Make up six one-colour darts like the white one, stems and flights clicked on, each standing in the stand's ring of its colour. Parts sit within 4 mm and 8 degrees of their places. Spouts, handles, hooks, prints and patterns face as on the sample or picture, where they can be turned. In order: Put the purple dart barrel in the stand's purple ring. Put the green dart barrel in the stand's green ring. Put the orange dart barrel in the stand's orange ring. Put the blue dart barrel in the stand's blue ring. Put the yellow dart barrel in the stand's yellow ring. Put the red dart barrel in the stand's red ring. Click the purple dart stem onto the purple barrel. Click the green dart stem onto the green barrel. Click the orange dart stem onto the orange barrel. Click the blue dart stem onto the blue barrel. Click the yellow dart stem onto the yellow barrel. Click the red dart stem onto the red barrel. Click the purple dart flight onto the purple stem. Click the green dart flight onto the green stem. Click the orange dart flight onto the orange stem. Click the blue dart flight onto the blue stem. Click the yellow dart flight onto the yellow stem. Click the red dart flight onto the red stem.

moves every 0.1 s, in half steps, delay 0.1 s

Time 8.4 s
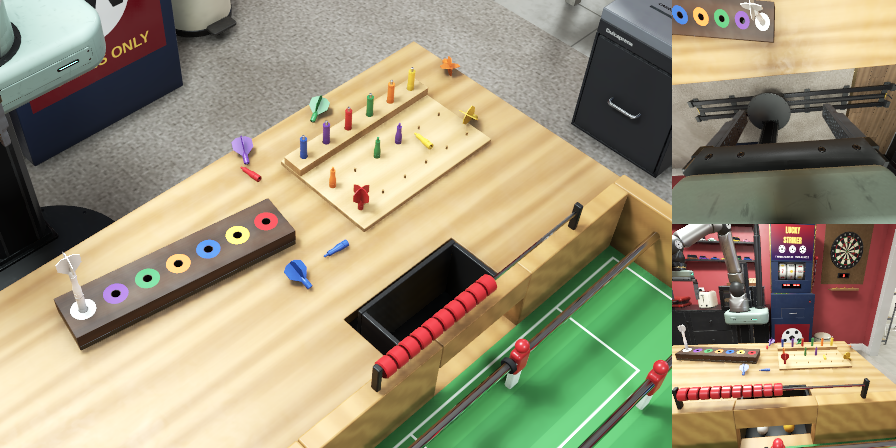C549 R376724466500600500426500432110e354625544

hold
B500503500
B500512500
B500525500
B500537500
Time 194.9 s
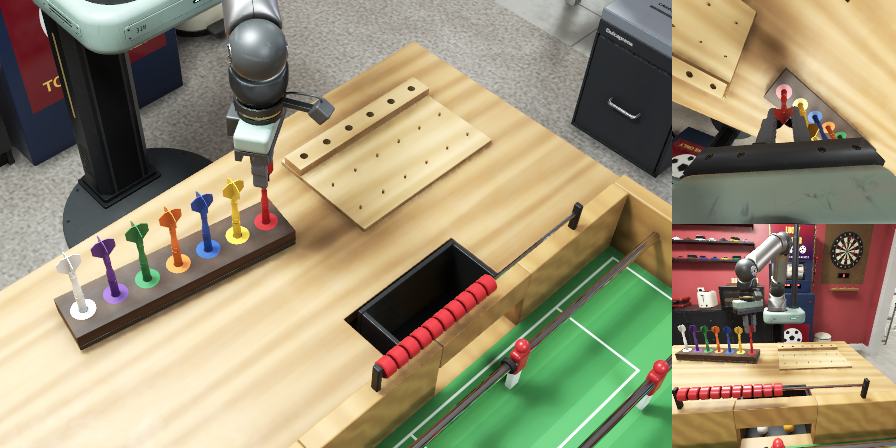C549 R472751486499600500480500402020e451656566

hold
hold
hold
R500518500
R500526500
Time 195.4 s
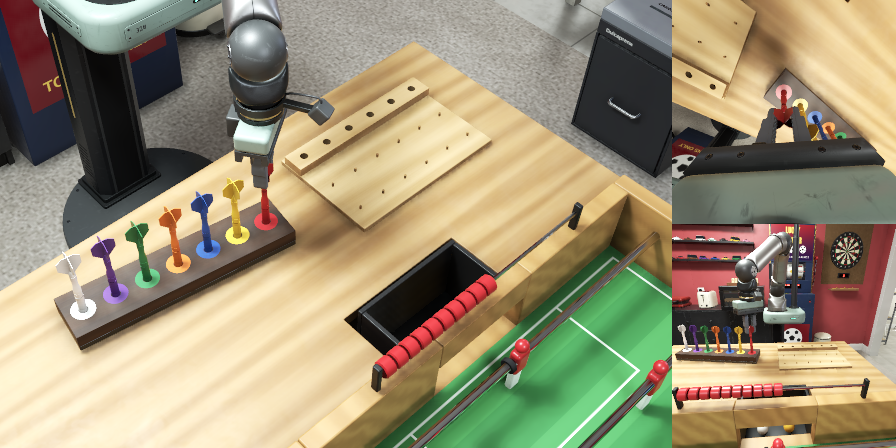C549 R472752486499600500480500402020e451656566

R499530501
R499532501
R500530500
hold
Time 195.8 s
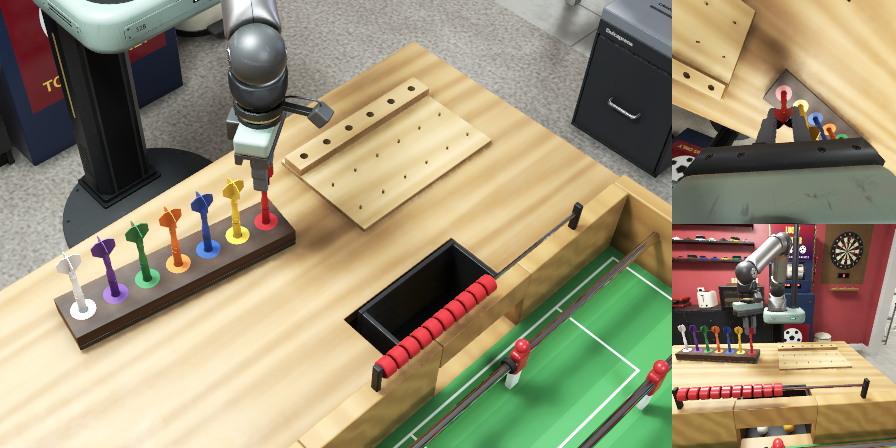C549 R472753486499600500480500402020e452657565

hold
hold
R499518501
R499508501
R500504503
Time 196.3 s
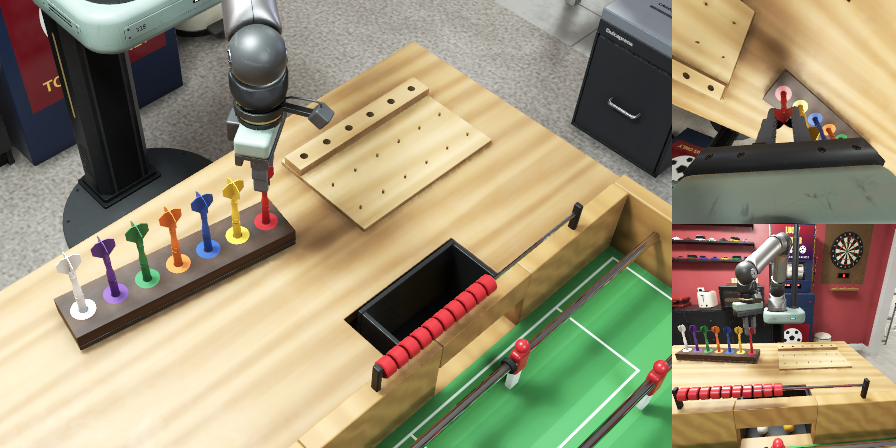C549 R472753486499600500480500402020e452657565

R499500501500500500512
hold
hold
hold
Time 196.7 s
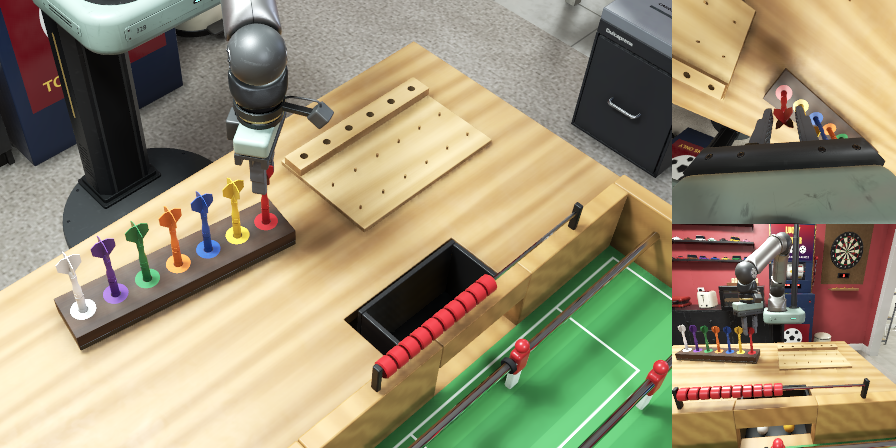C549 R472753486499600500480500402032e451656565

R501498501
R500486500
R500470500
R500458500
R499452501e497486516
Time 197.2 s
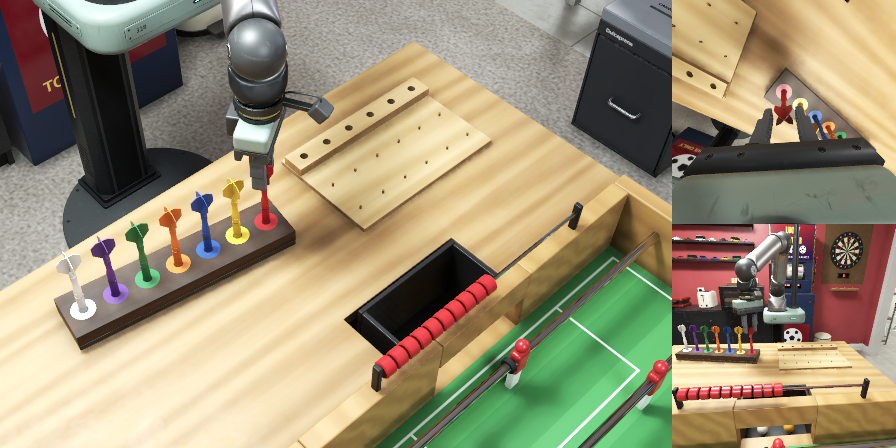C549 R472750486499600500480500402032e451655566

R493448507
R491442513
R488444513
R491456510
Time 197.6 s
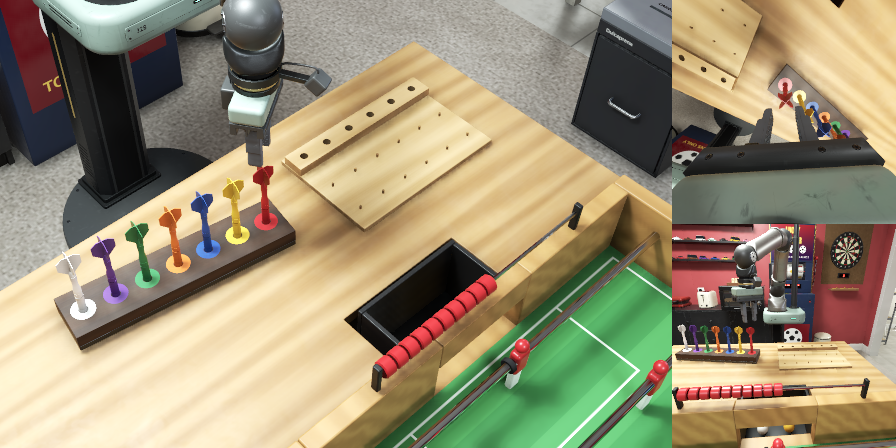C549 R470738488499600500480500402032e448650570

R496476504
R499492501
hold
hold
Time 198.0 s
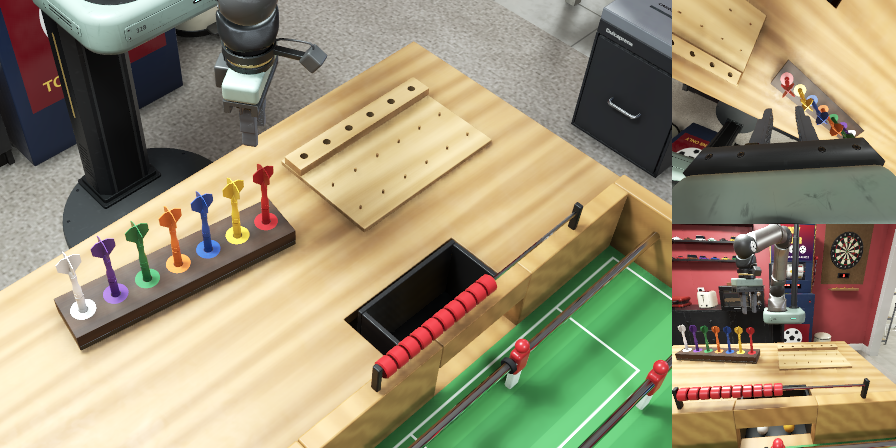C549 R469732489499600500480500402032e446647572

hold
hold
R500500500
hold
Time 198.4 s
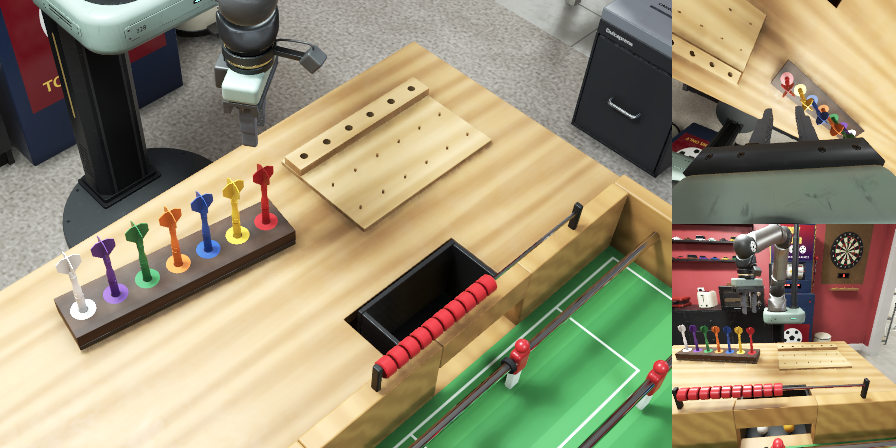C549 R469732489499600500480500402032e446647572

hold
hold
hold
hold
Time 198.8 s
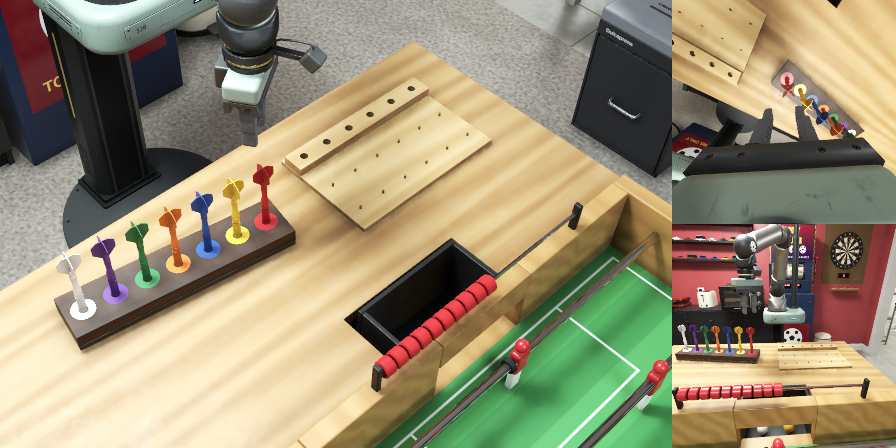C549 R469732489499600500480500402032e446647572

done
